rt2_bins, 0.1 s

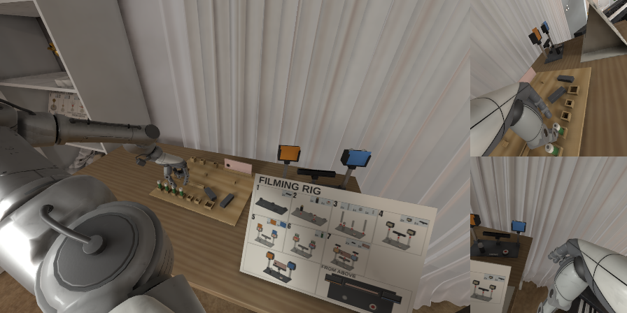R 649 -147 320, -10 28 -95, 98 21 -4, 104, tips 9 -10 133, 25 112 135, 7 113 135, -11 113 131. L 341 639 81, -5 -11 -99, -93 37 0, 12, tips 15 -30 134, 16 -71 136, 7 -47 81, -11 -43 71. Base. Head 46 33. Camera 121 71 586, 58 61 -55, 72 -69 0

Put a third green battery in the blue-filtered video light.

0 128 128 128 128 128 128 0 128 128 128 128 128 128 128 128 128 128 128 128 128 128 122 128 128 128 224 128 128 128 128 128 128 128 128 128 128 128 128 128 128 128 128 128
